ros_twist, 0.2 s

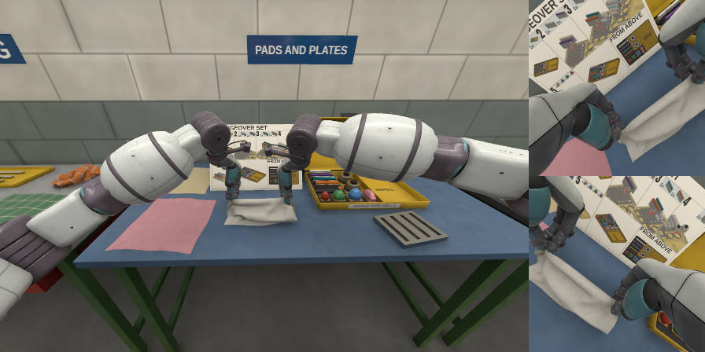R 769 -78 929, -24 -3 -97, 96 11 -24, 0, tips 22 56 153, 29 73 156, 6 68 155. L 778 116 934, -25 3 -97, -96 11 26, 0, tips 20 -57 150, 30 -69 154, 6 -63 151. Base. Camera 257 0 1300, 88 0 -48, 0 -100 0

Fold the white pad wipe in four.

right_twist: {linear: {x: 0.063, y: -0.002, z: -0.058}, angular: {x: -0.02, y: 0.23, z: 0.01}}
right_gripper: {position: 0.000}
right_thumb: {thumb_x: 0.000, thumb_y: 0.000, thumb_z: 0.000}
right_index: {index_x: 0.000, index_y: 0.000, index_z: 0.000}
right_middle: {middle_x: 0.000, middle_y: 0.000, middle_z: 0.000}
left_twist: {linear: {x: 0.067, y: 0.000, z: -0.064}, angular: {x: 0.02, y: 0.21, z: 0.00}}
left_gripper: {position: 0.000}
left_thumb: {thumb_x: 0.000, thumb_y: 0.000, thumb_z: 0.000}
left_index: {index_x: 0.000, index_y: 0.000, index_z: 0.000}
left_middle: {middle_x: 0.000, middle_y: 0.000, middle_z: 0.000}
cmd_vel: {linear: {x: 0.000, y: 0.000}, angular: {z: 0.00}}
